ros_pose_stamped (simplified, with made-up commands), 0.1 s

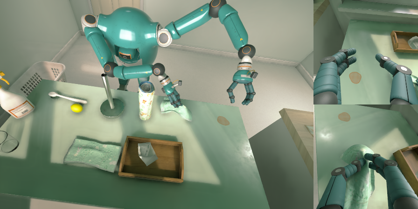R 467 377 856, 41 64 -65, 91 -27 30, 0, tips 0 -8 143, 12 5 146, -12 12 144. L 517 638 1009, 77 2 -64, 3 -100 1, 45, tips 0 32 145, 12 -31 147, -12 -30 147. Camera 990 231 1511, -60 2 -80, -10 99 10
right_pose: {position: {x: 0.4674, y: 0.3768, z: 0.8565}, orientation: {x: -0.691, y: -0.590, z: -0.399, w: 0.123}}
right_gripper: {position: 0.0000}
right_thumb: {thumb_x: 0.0000, thumb_y: -0.0080, thumb_z: 0.1434}
right_index: {index_x: 0.0115, index_y: 0.0048, index_z: 0.1456}
right_middle: {middle_x: -0.0115, middle_y: 0.0117, middle_z: 0.1435}
left_pose: {position: {x: 0.5169, y: 0.6384, z: 1.0090}, orientation: {x: -0.906, y: -0.016, z: -0.422, w: 0.003}}
left_gripper: {position: 0.0453}
left_thumb: {thumb_x: 0.0000, thumb_y: 0.0320, thumb_z: 0.1450}
left_index: {index_x: 0.0115, index_y: -0.0305, index_z: 0.1466}
left_middle: {middle_x: -0.0115, middle_y: -0.0304, middle_z: 0.1466}

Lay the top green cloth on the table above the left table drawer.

right_pose: {position: {x: 0.4674, y: 0.3768, z: 0.8285}, orientation: {x: -0.691, y: -0.590, z: -0.399, w: 0.124}}
right_thumb: {thumb_x: 0.0000, thumb_y: 0.0096, thumb_z: 0.1334}
right_index: {index_x: 0.0115, index_y: -0.0130, index_z: 0.1365}
right_middle: {middle_x: -0.0115, middle_y: 0.0028, middle_z: 0.1392}
left_pose: {position: {x: 0.5168, y: 0.6385, z: 1.0096}, orientation: {x: -0.906, y: -0.016, z: -0.422, w: 0.003}}
left_gripper: {position: 0.0458}
left_thumb: {thumb_x: 0.0000, thumb_y: 0.0321, thumb_z: 0.1450}
left_index: {index_x: 0.0115, index_y: -0.0309, index_z: 0.1465}
left_middle: {middle_x: -0.0115, middle_y: -0.0311, middle_z: 0.1467}
